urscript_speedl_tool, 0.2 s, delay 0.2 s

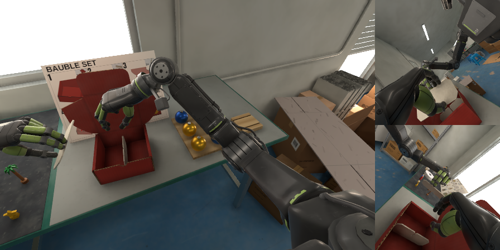R -215 351 387, -34 94 3, -90 -32 -30, 24, tips 15 27 124, 23 66 125, 6 66 126, -10 40 66, -22 40 59. L -343 354 299, 71 67 21, -68 73 0, 46, tips 14 -15 124, 23 -75 125, 6 -77 125, -10 -43 57, -22 -41 52. Base. Camera 533, 0 67 74, 100 0 0

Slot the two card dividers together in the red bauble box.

speedl(in_tool([-0.018, 0.028, -0.068, -0.70, -0.04, 0.12]), a=5) # right
rq_move(192) # right
set_thumb([0.000, 0.000, 0.000]) # right
set_index([0.000, 0.000, 0.000]) # right
set_middle([0.000, 0.000, 0.000]) # right
set_ring([0.000, 0.000, 0.000]) # right
set_little([0.000, 0.000, 0.000]) # right
speedl(in_tool([-0.020, -0.084, 0.089, 0.00, 0.00, 0.00]), a=5) # left
rq_move(174) # left
set_thumb([0.000, 0.000, 0.000]) # left
set_index([0.000, 0.000, 0.000]) # left
set_middle([0.000, 0.000, 0.000]) # left
set_ring([0.000, 0.000, 0.000]) # left
set_little([0.000, 0.000, 0.000]) # left
set_base([0.000, 0.000, 0.00])
